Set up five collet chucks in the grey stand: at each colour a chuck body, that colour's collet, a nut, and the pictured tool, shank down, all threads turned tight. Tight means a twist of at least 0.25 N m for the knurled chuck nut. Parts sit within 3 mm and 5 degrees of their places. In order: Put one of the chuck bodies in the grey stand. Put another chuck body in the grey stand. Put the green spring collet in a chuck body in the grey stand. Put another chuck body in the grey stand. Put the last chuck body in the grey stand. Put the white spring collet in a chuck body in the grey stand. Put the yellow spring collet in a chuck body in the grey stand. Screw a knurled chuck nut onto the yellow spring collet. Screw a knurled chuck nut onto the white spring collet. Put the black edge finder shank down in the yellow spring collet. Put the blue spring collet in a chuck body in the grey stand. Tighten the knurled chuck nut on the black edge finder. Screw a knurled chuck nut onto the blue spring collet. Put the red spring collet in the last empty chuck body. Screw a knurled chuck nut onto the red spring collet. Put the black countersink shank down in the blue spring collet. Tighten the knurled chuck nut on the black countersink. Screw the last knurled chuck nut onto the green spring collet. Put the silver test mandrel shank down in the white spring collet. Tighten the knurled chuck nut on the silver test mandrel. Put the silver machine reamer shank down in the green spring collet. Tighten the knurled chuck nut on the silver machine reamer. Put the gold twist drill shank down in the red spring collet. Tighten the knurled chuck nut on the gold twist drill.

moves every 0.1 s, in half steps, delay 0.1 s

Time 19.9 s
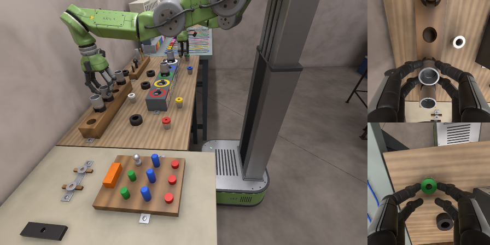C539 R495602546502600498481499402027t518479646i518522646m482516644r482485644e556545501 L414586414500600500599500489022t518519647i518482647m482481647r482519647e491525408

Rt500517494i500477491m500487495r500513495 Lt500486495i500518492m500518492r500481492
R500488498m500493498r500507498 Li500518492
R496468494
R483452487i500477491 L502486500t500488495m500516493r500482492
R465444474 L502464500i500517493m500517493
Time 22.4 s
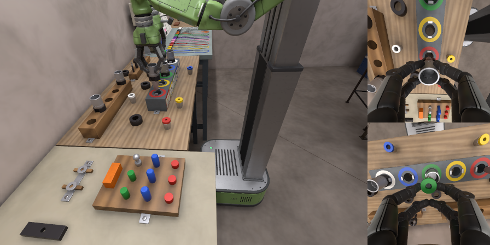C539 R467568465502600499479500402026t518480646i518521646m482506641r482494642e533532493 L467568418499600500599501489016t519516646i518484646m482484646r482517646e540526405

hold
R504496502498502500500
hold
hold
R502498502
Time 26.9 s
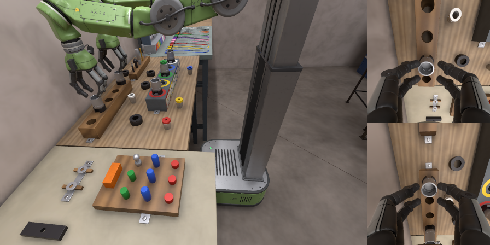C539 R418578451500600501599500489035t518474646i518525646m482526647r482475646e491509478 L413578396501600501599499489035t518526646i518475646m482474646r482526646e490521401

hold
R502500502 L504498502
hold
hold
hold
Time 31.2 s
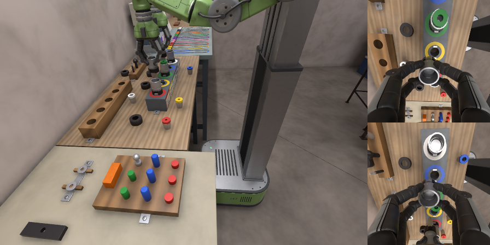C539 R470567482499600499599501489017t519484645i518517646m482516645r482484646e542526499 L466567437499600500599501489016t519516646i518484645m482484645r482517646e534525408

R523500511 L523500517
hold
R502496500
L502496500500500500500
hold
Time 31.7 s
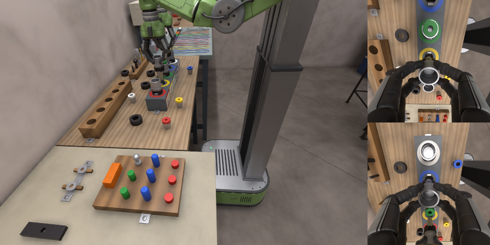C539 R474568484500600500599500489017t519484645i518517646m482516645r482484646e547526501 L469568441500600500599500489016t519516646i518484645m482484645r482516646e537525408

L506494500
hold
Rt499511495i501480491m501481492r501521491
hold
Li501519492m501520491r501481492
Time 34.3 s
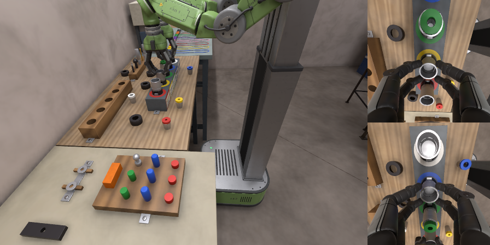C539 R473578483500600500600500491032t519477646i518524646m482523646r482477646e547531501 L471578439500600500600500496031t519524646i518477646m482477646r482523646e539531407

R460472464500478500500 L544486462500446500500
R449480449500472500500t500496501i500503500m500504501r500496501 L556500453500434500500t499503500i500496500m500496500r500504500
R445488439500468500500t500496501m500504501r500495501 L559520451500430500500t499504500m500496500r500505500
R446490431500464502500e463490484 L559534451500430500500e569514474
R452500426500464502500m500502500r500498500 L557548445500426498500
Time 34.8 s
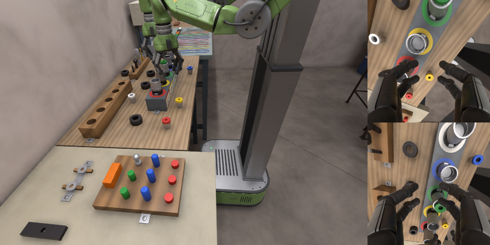C539 R462574472500600500599500513042t519471647i518529646m482529647r482471647e535528496 L482578429499600500590500544042t518529646i518471646m482472646r482529646e552529401

R458512424500466500500 L557556437500426500500
R462526422500466500500 L544558433498452500500
R466540420498464502500 L529556436498482500500
R465546418498462502500 L513544447
R465546418498464502500 L506530462
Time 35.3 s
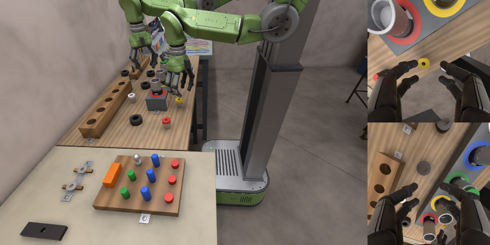C539 R450581449500600501588499547043t519471647i518530646m482530647r482470647e518526484 L493594411500600500564500577044t518530646i518470646m482471646r482530646e570533400

R467546418498464502500 L503514480
R467546418498464502500 L502504494
R468542422496466502500
R470538430496470502500
R475530447498476502500
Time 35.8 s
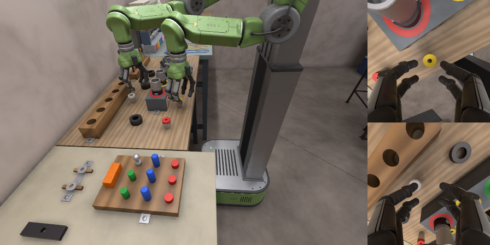C539 R442592430501600501572499570043t519471647i518530646m482530647r482470647e507523473 L493596408500600500564500577044t518530646i518470646m482471646r482530646e570533402

R482520467498482502500
R491510484
R500504496
hold
hold
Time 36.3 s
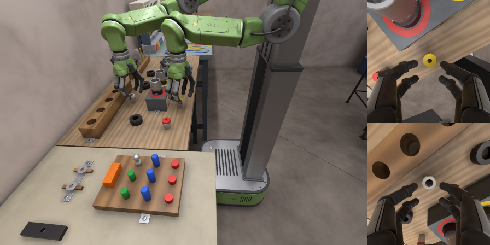C539 R438596424500600500564500577043t519471647i518530646m482530647r482470647e501519466 L493596409500600500564500577044t518530646i518470646m482471646r482530646e570533401

hold
hold
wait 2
L502498504
R502496504
hold
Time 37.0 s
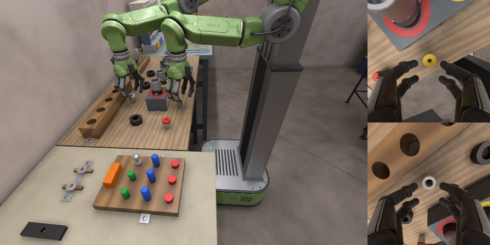C539 R438596424500600500564500577043t519471647i518530646m482530647r482470647e502519466 L493596409500600500564500577044t518530646i518470646m482471646r482530646e570533401

hold
hold
R502512502
R504526504t500503500i500498500m500497500r500503500 L502500502
R504528504t500509500i500492500m500491500r500509500e500504500 L502512502e498518500
R502520502t500506500i500495500m500494500r500505500 L504524502t500498500i500502500m500502500r500498500
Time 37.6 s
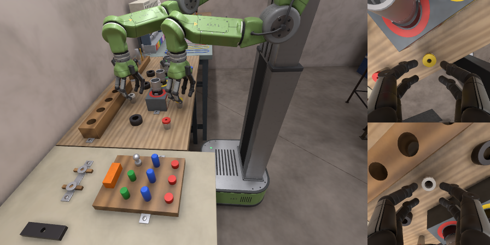C539 R438598424500600500564500577043t519471647i518530646m482530647r482471647e501520466 L493596409500600500564500577044t518530646i518470646m482471646r482530646e570533401

R502510502t500505498i500492498m500492498r500508498 L504526502t500493500i500508500m500507500r500492500
Rt500509496i500486495m500486495r500514495 L502520502t500489500i500511500m500511500r500488500
Rt500517494i500476492m500477491r500524491 Lt500498500i500501500m500501500r500499500
L502504502t500496499i500507498m500507498r500493498
Rm500488496r500512496 L502500502t500491497i500515495m500514495r500486495
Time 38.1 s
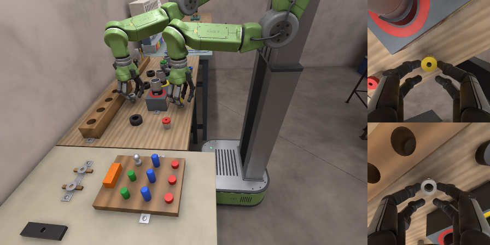C539 R439601424500600500564500577027t519479645i518522645m482512642r482488643e501520466 L493601409500600500564500577029t518523646i518477646m482478646r482522646e570536401

R502494502i500478492m500494498 Lt500483494i500524491m500524491r500476491
R504478506 Lt500485495i500522492m500518493r500481493
R509460514 L502494502t500484495i500522492m500511496
R520454535e511498509 L500478506r500494498e496516500
R531454554500498500500e540522542 L497460512m500507498e490520499
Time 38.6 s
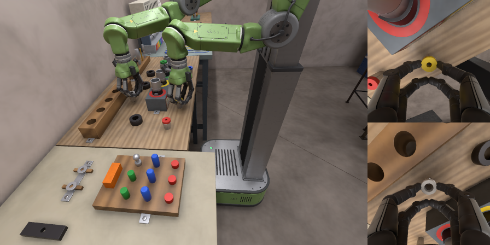C539 R439597425500600500564500577026t519479646i518521646m482506641r482494641e503521468 L493601409500600500564500577026t518521646i518480646m482494640r482506641e570536401

R542452576 L487440523500498500500i500523491e476512495
R549450589 L480428535
R551448593 L470420546
R551452595502498498500 L467422552500498500500
R549448595 L463418556
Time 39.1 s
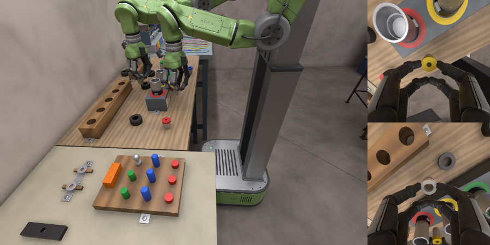C539 R449585444499600499563501577026t519479646i518521646m482506641r482494641e517525482 L489586415500600500563500577025t518521646i518480646m482494641r482506641e563537400

R551448595502498498500 L463422556500498500500
R553454597e559496547 L465432554500498500500e462476508
R553460597502498498500 L467446550
R555466599e556508537 L469468548502498500500
R556468601502498498500e556512533 L472486544
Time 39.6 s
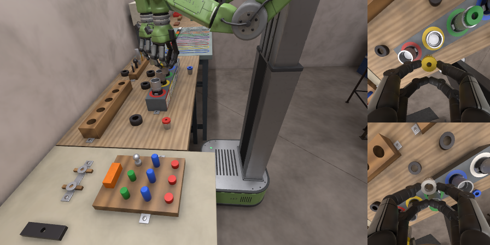C539 R462573468499600499562501578026t519479646i518521646m482506641r482494641e534524495 L479568429500600499562501579025t518521646i518480646m482494641r482506641e548529403

R556476601e556510527 L476502535500498500500
R553482599e555504521 L481508527e480498509
R549490589502498498500e549504515 L491508517e488500507
R544496578e540504508
R535506558
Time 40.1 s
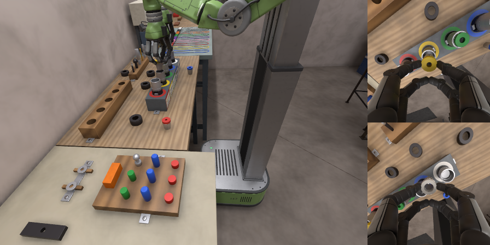C539 R475567494499600499561502579026t519479646i518521646m482506641r482494641e549527502 L473569438501600499561500579025t518521646i518480646m482494641r482506641e540527406

R524514541 L502498498
R513512523
hold
hold
R502498498502500500500
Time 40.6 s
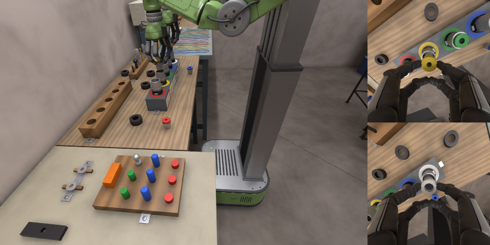C539 R480569503500600499561501579026t519479646i518521646m482506641r482494641e554528502 L473569438500600500561500579025t518521646i518480646m482494641r482506641e540528406

hold
R504498500
hold
hold
hold
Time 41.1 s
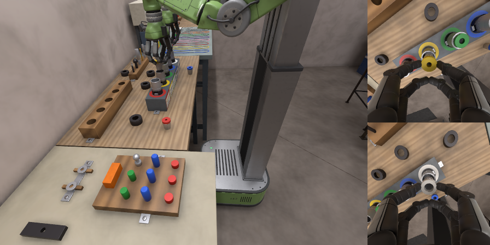C539 R480569503500600500561500579026t519479646i518521646m482506641r482494641e554528502 L473569438500600500561500579025t518521646i518480646m482494641r482506641e540528406

hold
hold
R502498498 L504498498
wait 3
R502514498498500498500 L502512498
R502528498 L502528496500500498500
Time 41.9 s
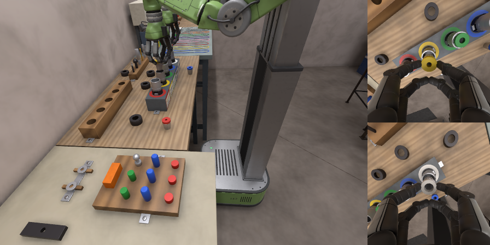C539 R480569503500600500561500579026t519479646i518521646m482506641r482494641e554528502 L473569437500600500561500579025t518521646i518480646m482494641r482506641e540528406

R504536498498500498500 L502536496
R502534498 L502534498
R502528500 L502526500
R504520500t500512496i500483494m500496498r500504498 L504518500t500488496i500517495m500505498r500495498
R504510498t500504499i500494499m500499500r500501500 L504508500t500496498i500506498m500502499r500498499
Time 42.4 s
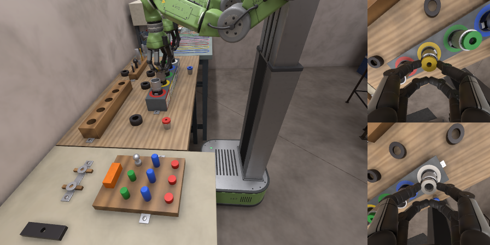C539 R480577503501600499561500579026t519479646i518521646m482506641r482494641e554532502 L473577437501600499561500579025t518521646i518480646m482494641r482506641e541532406

R504506498t500499500i500501501m500501500r500499500 Lt500501500i500499500m500499500r500501500
Ri500502501m500501500r500499500 Lt500501500r500501500
R504502500t500499500i500503501m500502500r500498500 L502498498t500502500i500498500m500498500r500502500
R500484500t500498500i500504501m500502500r500498500 L500482500t500502500i500497500m500498500r500502500
R496464502t500495500i500507501m500509502r500491502 L496464504t500505500i500494500m500491501r500509501
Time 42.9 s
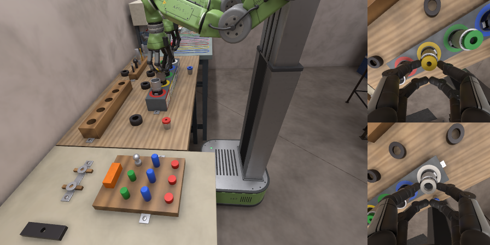C539 R480577503501600499561500579031t519477647i518523646m482508641r482492642e554533502 L473577437501600499561500579031t518524646i518477646m482493641r482508642e541532406

R482456509t500493500i500508501m500516504r500483504 L487458513500498500500t500507500i500493500m500483503r500516503
R471466518t499496500i500505500m500516504r500483504 L477466521500496500500t500504500i500495501m500483504r500516504
R457488526i500501500m500513503r500487503 L467484528500494500500m500486503r500513503
R450512531t500499500i500499500m500508502r500492502 L458504534500494502500t500501500i500498500m500491502r500509502
R440536541t500497500i500502500m500507501r500493501 L448526545500492502500t500502500i500497500m500493501r500507501
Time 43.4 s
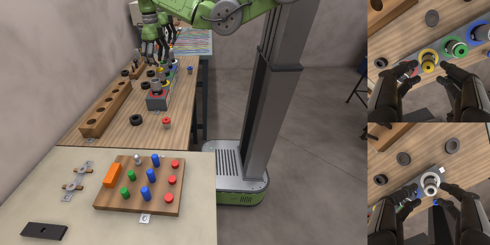C539 R473571507502600499561500579043t518471647i518530646m482526646r482474646e547528503 L468570442501600499558500581043t518530646i518470647m482474645r482526646e535527409

R435548552 L441538551502492502500
R441558561500498502500 L437544554502494502500
R458562570502494502500 L439548551
R484562577502494504500 L450554545
R508562580502494504500 L464562534
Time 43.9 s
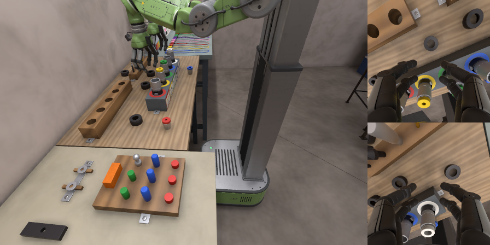C539 R459585522503600499559500581048t518468647i518532646m482531646r482469647e533533506 L452581455501600499554500584048t518532647i518468647m482469646r482531646e520529418

R528560575502494504500 L471570526
R540556564502492504500e525514509 L477572521e484512509
R537544546 L481560515
R528530531502496502500 L487542511
R515514515 L492522504
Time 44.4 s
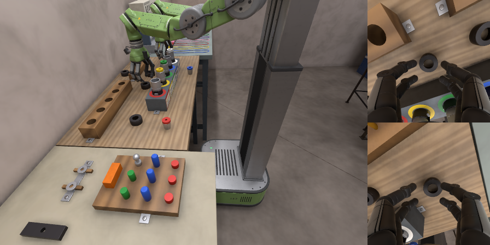C539 R465599539500600499555501584048t518468647i518532646m482531646r482469647e536537510 L445598461501600500554500584048t518532647i518468647m482469646r482532646e512532423

hold
hold
hold
hold
hold
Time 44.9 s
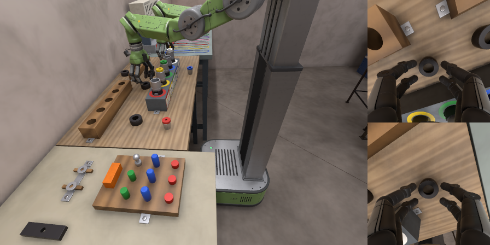C539 R466600540500600500554500584048t518468647i518532646m482531646r482469647e537538510 L444600462500600500555500584048t518532647i518468647m482469646r482532646e511533423

hold
R502518498 L504518498
R502534498t500503500i500498500m500498500r500503500 L506534496t500497500i500503500m500502500r500498500
R502536498t500508500i500492500m500495500r500505500 L504538496t500495500i500508500m500508500r500495500
R500526498t500505500i500490500r500505500 L502528496i500506500m500509500
R502514498t500505500i500495500m500495500r500505500 L502516498t500495500i500505500m500504500r500495500
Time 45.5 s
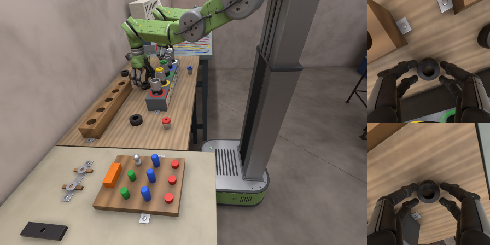C539 R466605540500600500554500584043t518471647i518530646m482530646r482471647e537540510 L444605461500600500555500584043t518529647i518470647m482471646r482530646e511534423

Rt500501500i500501500m500495500r500505500 Lt500495500i500501500m500499500r500495500
R504500498m500495500r500505500 Lt501500500i500499500
Rt500504499i500493499m500495499r500505499 Lt500497499i500505499m500505499r500496499
Rt500510497i500484496m500487496r500513496 Lt500491497i500516496m500516496r500489497
R500496498t500513496i500481495m500484495r500516494 L502496498t500485495i500524492m500524492r500481493
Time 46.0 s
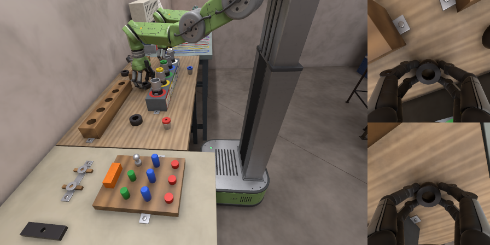C539 R466607540500600500554500584036t519474647i518526647m482525647r482475647e537540510 L444607461500600500555500584037t518526647i518473647m482474646r482525646e511535423

R500480498i500484495 L502476498t500484494i500524491m500523491r500479492
R496462494500498500500 L506450496500498502500t500483494i500522492m500521492
R485450483500492500500 L515426487500496502500m500520493
R474446465500484500500 L529414476500494500500t499484495
R465436450500478500500i500483494m500484495r500515495 L536406468500492498500
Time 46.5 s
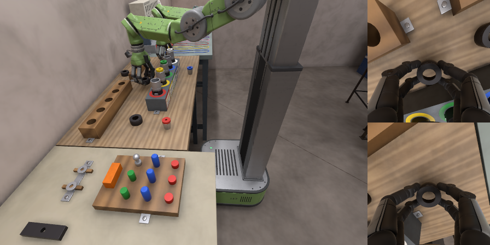C539 R464600538500600500551500586032t519476646i518524646m482524646r482477646e535538509 L446597460499600500553500585032t519525646i518477646m482478645r482524646e515532421

R462428436500474500500t499513496i500481494m500482494r500518494 L542404464500490498500
R474426429500472500500t499515495i500479492m500480493r500520493 L544410462500490498500
R492430428500472500500t499516494i500478491m500479492r500521492 L544418462500490498500
R518428433500474500500 L548434461498490498500e535490478
R539428438500474500500i500478492 L550450459498490498500
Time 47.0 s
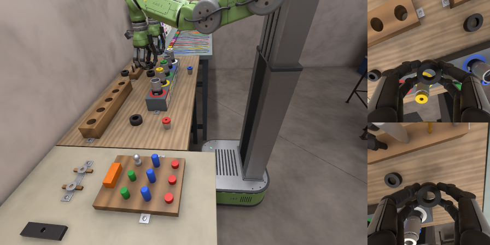C539 R457584523500600500531500595032t519476646i518524646m482524646r482477646e533532507 L456576452499600501547500589032t519525646i518477646m482478646r482523646e523526415

R547438449498476500500 L552472459500488498500
R550450459498478500500 L550486459500488498500
R554470465500478500500 L542502464498490498500
R556490467500478498500 L531510472498494500500
R551502471500480498500 L517510485500496500500
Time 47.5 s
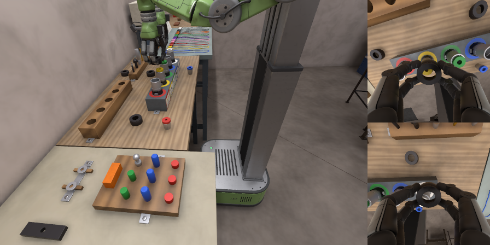C539 R469570510499600500510500599031t519476646i518523646m482524646r482477646e544526503 L468569442500600500538500593032t519525646i518477646m482478646r482523646e535525409

R541504478500484498500 L508504496
R523502489 L502500500500500498500
R510500495498496498500
R502498500
L502498500
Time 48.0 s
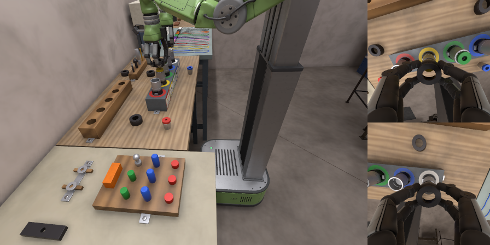C539 R477571505500600500498500600031t519476646i518523646m482524646r482477646e552526502 L470571440500600500536500593032t519525646i518477646m482478646r482523646e537526408

hold
hold
R504512500 L504512500
R506526500 L502526500
R504530500 L502530498
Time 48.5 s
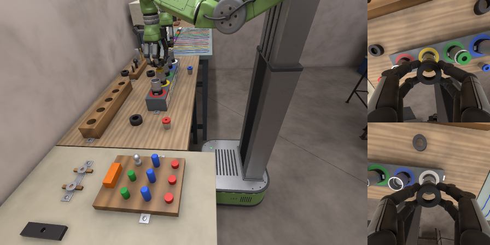C539 R477572505500600500498500600031t519476646i518523646m482524646r482477646e552526502 L470572440500600500536500593032t519525646i518477646m482478646r482523646e537526408

R502526500 L500524498
R502522500 L502520500500500502500i501521492m501520493r501479493
R502516500500508502500 L502516500500508502500i501521492m501520493r501479493
R504510500500546502500 L504510500500546500500i501521492m501520493r501480493
R504508500500588500500 L502506500500588500500i501521492m501520493r501480493
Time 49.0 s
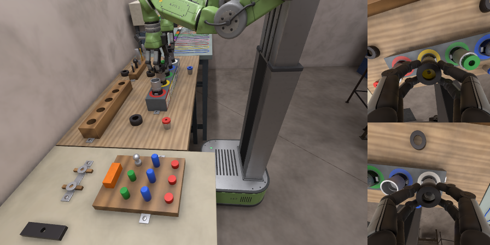C539 R477578506500600500500500600031t519476646i518523646m482523645r482477646e553529502 L470578440500600500538500592032t519525646i518477646m482478646r482523646e538529407

R502504500498612498500 L502502500500612500500i501521492m501520493r501480493
R502502500498618498500 L502502500500616500500i501521492m501520493r501480493
R502502498500618500500 L502502500500616500500i501521492m501520493r501480493
R502502500500616500500 L502502500500618500500i502521492m502520493r502480493
R502502500500616500500 L502500500498618500500i502522492m502520493r502480493
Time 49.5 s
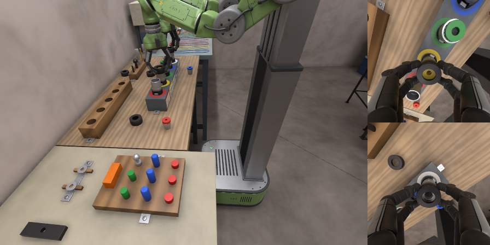C539 R477578506499600500580501561031t519476646i518523646m482523645r482477646e552535502 L470578440500600500596500527032t519524646i518476646m482478646r482523646e538533407

R502502500500618498500 L502500500498618500500i502522492m502520493r502480493
R504502500500618498500e496512500 L502502500500618500500i502522492m502520493r502480493e498508502
R504502500498618500500e500504500 L504502500500616500500i502522492m502520493r502480493e500500500
R504502500500618500500e502500500 L504500500498616500500i502521492m502520493r502480493e502496500
R504500500500618500500e500500500 L504500500498616500500i502522492m502521493r502480493e500496500
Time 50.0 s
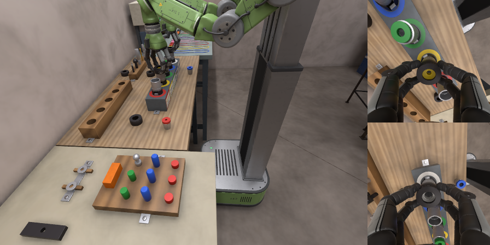C539 R477578505499600500592501462031t519476646i518523646m482523645r482477646e551538502 L469578440500600500571501430032t519524646i518476646m482478646r482523646e537536408

R504500500500616500500 L504500498500616500500i502522492m502521493r502480493
R504500500498616500500e500500500 L504500498500616500500i502522492m502521493r502480493
R504500500498616500500e500496500 L504500498500616500500i502522492m502521492r502480493e498510502
R504500500500616500500e500498500 L504500498498616500500i502522492m502521492r502480493e498500500
R504500500500616500500e502500500 L502500498498616500500i502522492m502521492r502480493
